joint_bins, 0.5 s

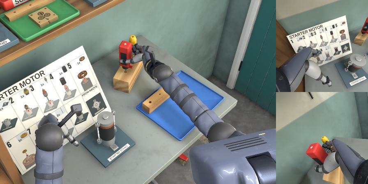R joints 52 7 -17 51 3 -28 93, 856 -182 168, 71 60 -36, 64 -77 -1, 62, tips 15 8 125, 21 85 125, 4 85 125, -12 86 122, -28 88 109. L joints 41 23 -15 109 31 -97 48, 596 182 207, 9 -38 -92, -97 -24 0, 96, tips 15 12 123, 21 -106 124, 4 -106 125, -13 -107 122, -28 -104 102. Torso joints 736. Base. Camera -82 304 1145, 57 -33 -75, -49 -87 1

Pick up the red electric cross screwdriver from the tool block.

129 127 128 125 127 130 128 162 128 129 128 128 126 128 128 126 128 128 126 128 128 126 128 128 128 128 128 128 128 128 255 128 128 128 128 128 128 128 128 128 128 128 128 128 128 128 128 128 128 128
